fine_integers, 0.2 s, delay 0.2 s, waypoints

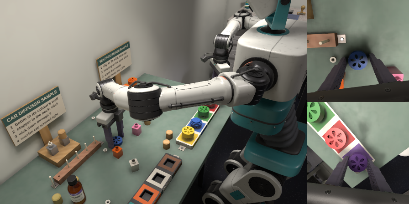R 284 -111 861, 0 0 -100, 72 -69 0, 49. L 496 395 815, 0 0 -100, 19 -98 0, 64. Base. Camera -109 881 1538, 51 -64 -58, -80 -60 -5
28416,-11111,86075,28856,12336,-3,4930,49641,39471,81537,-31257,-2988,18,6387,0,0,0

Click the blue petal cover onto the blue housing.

28410,-11108,85131,28851,12352,-15,3927,49648,39458,81412,-31249,-2914,-49,3887,-27,-2,3
